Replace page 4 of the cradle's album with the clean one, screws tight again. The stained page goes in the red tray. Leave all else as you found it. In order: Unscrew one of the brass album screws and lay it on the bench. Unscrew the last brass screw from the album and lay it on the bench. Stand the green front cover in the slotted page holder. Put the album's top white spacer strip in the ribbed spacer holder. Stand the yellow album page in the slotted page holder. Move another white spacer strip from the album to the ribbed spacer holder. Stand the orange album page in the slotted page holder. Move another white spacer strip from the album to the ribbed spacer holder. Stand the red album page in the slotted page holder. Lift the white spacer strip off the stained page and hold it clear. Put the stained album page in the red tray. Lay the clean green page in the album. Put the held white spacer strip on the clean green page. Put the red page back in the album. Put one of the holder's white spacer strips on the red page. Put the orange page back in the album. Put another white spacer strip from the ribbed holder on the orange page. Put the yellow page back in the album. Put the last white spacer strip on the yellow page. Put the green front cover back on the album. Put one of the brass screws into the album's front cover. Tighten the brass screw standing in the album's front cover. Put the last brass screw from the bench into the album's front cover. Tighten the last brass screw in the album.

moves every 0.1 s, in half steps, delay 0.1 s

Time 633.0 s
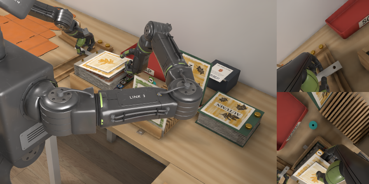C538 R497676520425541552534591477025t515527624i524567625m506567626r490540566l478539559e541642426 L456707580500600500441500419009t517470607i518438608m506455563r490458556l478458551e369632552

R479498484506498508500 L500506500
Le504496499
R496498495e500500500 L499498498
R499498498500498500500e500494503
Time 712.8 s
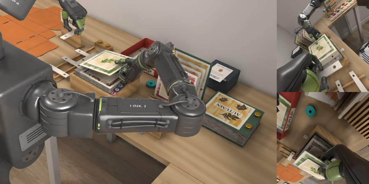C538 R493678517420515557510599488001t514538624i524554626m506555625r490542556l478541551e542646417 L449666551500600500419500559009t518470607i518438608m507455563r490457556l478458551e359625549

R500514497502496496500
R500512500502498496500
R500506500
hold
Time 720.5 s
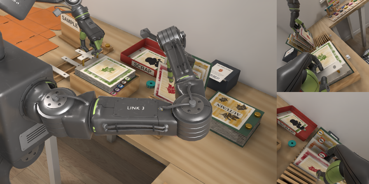C538 R543671496499600498559502581020t515530624i523564625m506564625r490540566l478539559e541632401 L466681539498600492419503558009t518470607i518437608m507455563r490457556l478458551e375629552

L497500500
L497502500501500502500
L499506498
L499506498503502503500
Rm501500500 L499506498
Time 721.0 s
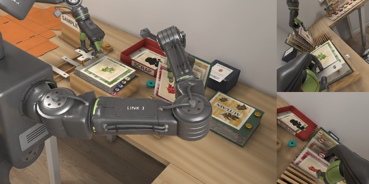C538 R543671496499600499559502581020t515529624i523564625m506564625r490540566l478539559e541632401 L466682539496600493419501558009t518470607i518437608m507455563r490457556l478458551e376630552

hold
L499502498
L497502500502500499500
L497502500
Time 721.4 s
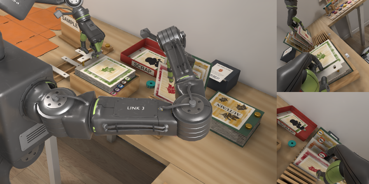C538 R543671496499600499559502581020t515529624i523564625m507564625r490540566l478539559e541632401 L466683539496600494419500559009t518470607i518437608m507455563r490457556l478458551e376630552

L499504498
L499504498
hold
Rm499500500
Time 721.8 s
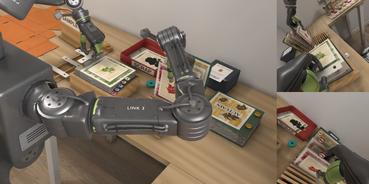C538 R543671496499600499559502581020t515529624i523564625m506564625r490540566l478539559e541632401 L466684539496600494419500559009t518470607i518437608m507455563r490457556l478458551e376630552

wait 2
Rm500501500 L496502498
L496504498
L497506500
L500508500
L500508500
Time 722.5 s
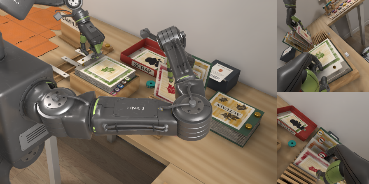C538 R543671496499600499559502581020t515529624i523564625m506564625r490540566l478539559e541632401 L466686539496600494419500559009t518470607i518437608m507455563r490457556l478458551e376631552

L496506498
L497506500
L498506501
L499508498
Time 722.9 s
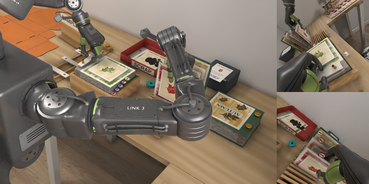C538 R543671496499600499559502581020t515529624i523564625m506564625r490540566l478539559e541632401 L466687539496600494419500559009t518470607i518437608m507455563r490457556l478458551e376632552

L497508497e500500500
L497506497e500500500
L497504500e503502500
L497504500e503502500
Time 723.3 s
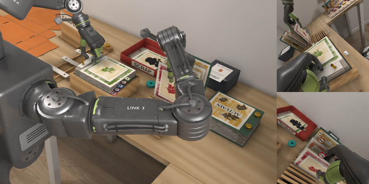C538 R543671496499600499559502581020t515529624i523564625m506565625r490540566l478539559e541632401 L466689539496600494419500559009t518470607i518437608m507455563r490457556l478458551e376632552

Le503502500
hold
Rm501500500
Rt500505500i500495500m500495500 Lt500496498i501506497
Lt500499499i500502499
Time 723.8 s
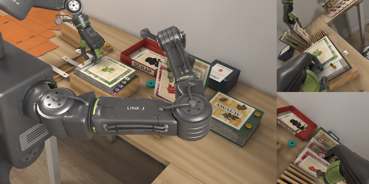C538 R543671496499600499559502581016t515532624i523562626m506562625r490540566l478539559e541633401 L466690539496600494419500559009t518470607i518437608m507455563r490457556l478458551e376632552

Ri500495500m500495500 Lt500501500i500499500
Rt500504500i500495500m500495500 Lt500504501i500497500
Rt500504500i500495500m500495500 Lt500506501i500494500
Rt500504500i500495500m500495500 Lt499506500i499493500m500501505r500502504l500501504
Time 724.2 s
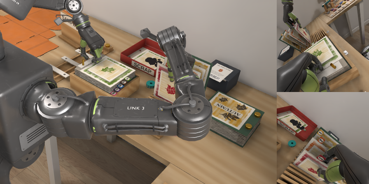C538 R543671496499600498559502581006t515536624i523557626m506557625r490540566l478539559e541633401 L466690539496600494419500559014t518473607i518435608m507455563r490457556l478458551e376632552

Rt500504500i500494500m500495500 Lt499503499m500500506r500501504l500501503
Rt500503499i500498499m500499499 Li499498499m500500506r500502507l501502506
Rt501509497i499496498m500497498r500501498l500500499 Lm500500506l500500503
Rt501515494i498495497m499495496r500500497l501500497 Lr500500504l500500503
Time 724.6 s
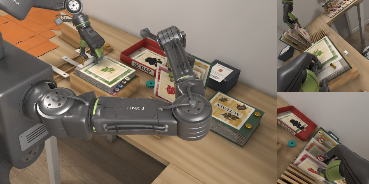C538 R543671496499600498559502581003t515537624i524555625m507555625r490540565l478539559e541633401 L466690539496600494419500559019t517476606i517430608m507456571r490459563l478460556e376632552

Rt502516494i498493497m499493496 Lm500501504r500500502l500500502
Ri498492497m499492496r500500497l501501497 Lr500500502
Rr500500497l501501497 L499496498
L499490498r500500502l500500501
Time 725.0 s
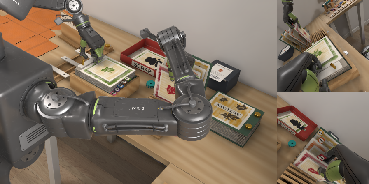C538 R543671496499600498559502581002t515538624i523555625m506555625r490540562l479540555e541633401 L466690539496600494419500559019t517476606i517430607m507456574r490459565l478460558e376632552

Rt501515495m500493497r500500497l500500498 L499484498502500499500
R499494498 L497472500503500497500
R497490500r500501497l500500498 L494460499505500496500
R497480500 L490452503506496495500l501501501e483472496
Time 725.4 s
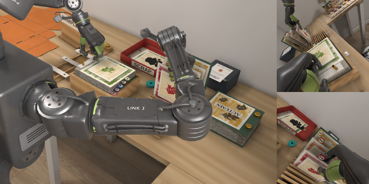C538 R544671496499600498559502581002t515538624i523555625m507555625r490540559l479540553e541632401 L466684539498600496419500559019t517476606i517430607m507456574r490459566l478460559e375630552

R497470500 L481450508507492496500
R497458500500500503500r499501499l500501499 L464456517505482496500
R496448501499502506500e497478513 L450470524502470499500
R494432505498508510500e495466519 L437486527500458500500
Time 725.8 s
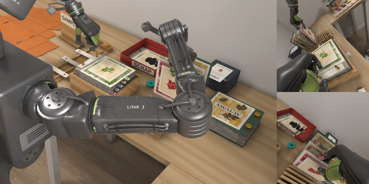C538 R543663496497600498559503581002t515538624i523555625m507555625r490541557l479541552e541629402 L460676542500600500412500547019t517476606i517430607m507456574r490459566l479461560e365625551

R492422506497516518500r500501499l500501499 L429498521500448500500
R483420511496524529500 L428508513500442500500e410488474
R473424517494530536500 L431516508500438500500
R461440522492536543500 L440522503500438500500
